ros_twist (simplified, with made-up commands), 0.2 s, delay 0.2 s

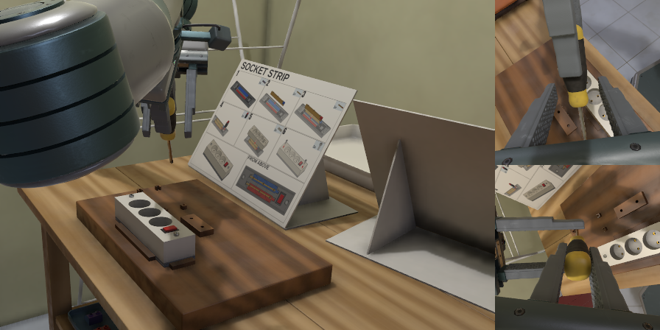R 551 -130 247, 29 63 -72, -42 -59 -69, 29. L 563 -102 218, -25 -61 -75, -92 39 0, 56. Base. Camera 276 -952 463, 44 84 -32, 89 -45 5

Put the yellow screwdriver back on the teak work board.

right_twist: {linear: {x: 0.000, y: 0.000, z: 0.000}, angular: {x: 0.00, y: 0.00, z: 0.00}}
right_gripper: {position: 0.019}
left_twist: {linear: {x: 0.004, y: 0.000, z: 0.002}, angular: {x: 0.03, y: -0.01, z: 0.00}}
left_gripper: {position: 0.000}
cmd_vel: {linear: {x: 0.000, y: 0.000}, angular: {z: 0.00}}
